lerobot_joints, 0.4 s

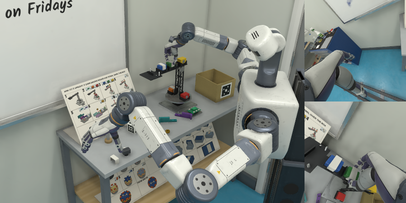R joints 71 91 -51 105 66 -86 50, 470 -564 310, 0 -1 -100, 77 -63 0, 23, tips 15 21 124, 15 72 125, 6 45 63, -10 43 56, -22 42 51. L joints 80 55 -52 100 65 -91 36, 598 309 332, 0 0 -100, -100 0 0, 96, tips 15 12 123, 21 -106 124, 4 -106 125, -13 -107 122, -28 -104 102. Torso joints 629. Base. Camera 287 1218 1039, 14 -86 -48, -99 -16 1
{"right_j1.pos": 71.2, "right_j2.pos": 90.9, "right_j3.pos": -51.3, "right_j4.pos": 104.5, "right_j5.pos": 66.0, "right_j6.pos": -85.9, "right_j7.pos": 49.9, "right_grip.pos": 24, "right_thumb_x.pos": 14.7, "right_thumb_y.pos": 20.8, "right_thumb_z.pos": 124.2, "right_index_x.pos": 14.8, "right_index_y.pos": 71.8, "right_index_z.pos": 125.4, "right_middle_x.pos": 6.5, "right_middle_y.pos": 45.1, "right_middle_z.pos": 63.0, "right_ring_x.pos": -9.8, "right_ring_y.pos": 43.4, "right_ring_z.pos": 55.7, "right_little_x.pos": -21.6, "right_little_y.pos": 41.8, "right_little_z.pos": 50.6, "left_j1.pos": 80.2, "left_j2.pos": 55.3, "left_j3.pos": -52.3, "left_j4.pos": 99.6, "left_j5.pos": 65.3, "left_j6.pos": -90.8, "left_j7.pos": 35.6, "left_grip.pos": 100, "left_thumb_x.pos": 15.1, "left_thumb_y.pos": 12.0, "left_thumb_z.pos": 123.1, "left_index_x.pos": 21.1, "left_index_y.pos": -105.6, "left_index_z.pos": 124.2, "left_middle_x.pos": 4.0, "left_middle_y.pos": -106.2, "left_middle_z.pos": 125.3, "left_ring_x.pos": -12.5, "left_ring_y.pos": -106.9, "left_ring_z.pos": 121.5, "left_little_x.pos": -28.1, "left_little_y.pos": -104.4, "left_little_z.pos": 102.2, "t1.pos": 629.3, "forward.pos": 0.0, "left.pos": 0.0, "turn_left.pos": 0.0}

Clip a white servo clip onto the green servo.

{"right_j1.pos": 71.1, "right_j2.pos": 91.0, "right_j3.pos": -51.4, "right_j4.pos": 104.8, "right_j5.pos": 66.0, "right_j6.pos": -85.9, "right_j7.pos": 50.2, "right_grip.pos": 34, "right_thumb_x.pos": 14.7, "right_thumb_y.pos": 11.7, "right_thumb_z.pos": 124.4, "right_index_x.pos": 14.7, "right_index_y.pos": 81.2, "right_index_z.pos": 125.6, "right_middle_x.pos": 6.5, "right_middle_y.pos": 44.1, "right_middle_z.pos": 65.0, "right_ring_x.pos": -9.9, "right_ring_y.pos": 42.4, "right_ring_z.pos": 56.7, "right_little_x.pos": -21.6, "right_little_y.pos": 40.8, "right_little_z.pos": 51.6, "left_j1.pos": 80.2, "left_j2.pos": 55.3, "left_j3.pos": -52.3, "left_j4.pos": 99.6, "left_j5.pos": 65.3, "left_j6.pos": -90.8, "left_j7.pos": 35.6, "left_grip.pos": 100, "left_thumb_x.pos": 15.0, "left_thumb_y.pos": 12.0, "left_thumb_z.pos": 123.1, "left_index_x.pos": 21.1, "left_index_y.pos": -105.6, "left_index_z.pos": 124.2, "left_middle_x.pos": 4.0, "left_middle_y.pos": -106.2, "left_middle_z.pos": 125.3, "left_ring_x.pos": -12.6, "left_ring_y.pos": -106.9, "left_ring_z.pos": 121.5, "left_little_x.pos": -28.2, "left_little_y.pos": -104.4, "left_little_z.pos": 102.2, "t1.pos": 629.2, "forward.pos": 0.1, "left.pos": 0.1, "turn_left.pos": 0.0}
